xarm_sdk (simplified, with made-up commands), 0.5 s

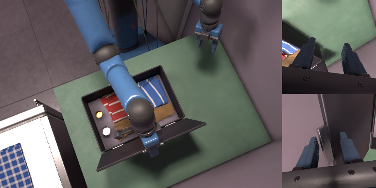R 664 -162 405, 45 1 -89, -89 -2 -45, 43. L 362 219 297, 34 1 -94, 71 65 26, 54. Base. Camera 674 -207 1339, -21 8 -97, 37 93 0
right.set_servo_cartesian([663.8, -162.3, 405.0, -153.1, 0.0, -88.9])
right.set_gripper_position(393)
left.set_servo_cartesian([361.7, 218.7, 297.2, 164.3, 12.6, 129.2])
left.set_gripper_position(490)
base.move(0.0, 0.0, 0.0)

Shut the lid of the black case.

right.set_servo_cartesian([635.5, -163.1, 404.8, -150.7, 0.2, -88.9])
left.set_servo_cartesian([361.4, 218.8, 297.1, 164.3, 12.6, 129.2])
base.move(-0.1, 0.0, 0.0)
